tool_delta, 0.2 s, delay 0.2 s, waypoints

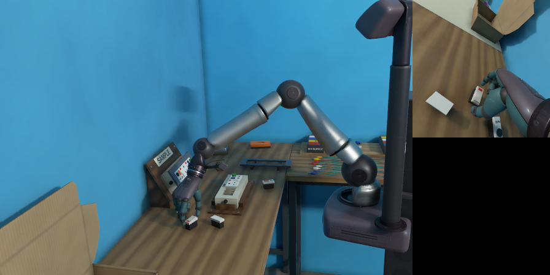R -94 626 1221, 0 100 0, -62 0 -78, 38, tips 15 10 124, 15 83 125, 6 44 74, -10 40 66, -21 39 59. Base. Camera 1465, -2 28 96, 100 7 0

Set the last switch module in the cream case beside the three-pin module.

R501500506500500500486t500507500i500494500m500500500l499500500 B500500501
